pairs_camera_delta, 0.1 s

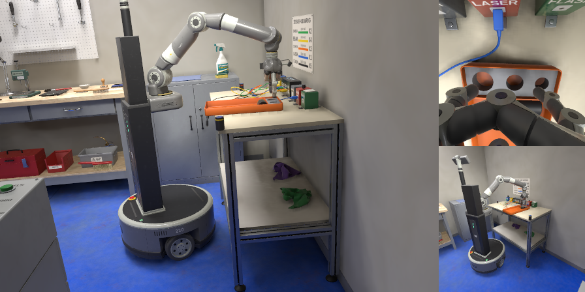R 284 -289 1948, 7 95 29, -2 30 -96, 96, tips 0 -70 174, 30 -49 55, 0 49 181, -30 -50 52. Base. Camera 1274, -8 -95 -30

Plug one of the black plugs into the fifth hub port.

position x=+0 y=+0 z=+0 grip=+12 thumb thumb_x=+0 thumb_y=+0 thumb_z=+1 index index_x=+0 index_y=+39 index_z=-29 middle middle_x=+0 middle_y=+13 middle_z=-2 ring ring_x=+0 ring_y=+43 ring_z=-28 | base forward=+0 left=+0 turn_left=+0.0
